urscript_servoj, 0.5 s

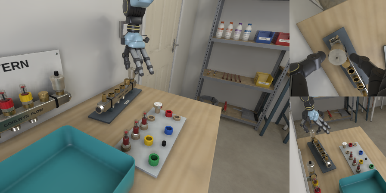R joints 5 58 -20 64 19 60 171, 891 -220 141, 0 0 -100, -96 27 0, 57, tips 0 -41 176, 30 122 159, 0 39 178, -30 122 159. Torso joints 623. Camera 383 385 378, 50 -74 -45, -80 -59 7
servoj([0.0847, 1.0191, -0.3437, 1.1196, 0.3320, 1.0529, 2.9789])
rq_move(159)
set_thumb([0.000, -0.041, 0.176])
set_index([0.030, 0.122, 0.159])
set_middle([0.000, 0.039, 0.178])
set_ring([-0.030, 0.122, 0.159])
set_torso([0.623])

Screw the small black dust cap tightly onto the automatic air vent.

servoj([0.0203, 0.8611, -0.3485, 1.3646, 0.3157, 0.9704, 2.6306])
rq_move(199)
set_thumb([0.000, -0.028, 0.176])
set_index([0.030, 0.125, 0.157])
set_middle([0.000, 0.026, 0.178])
set_ring([-0.030, 0.125, 0.157])
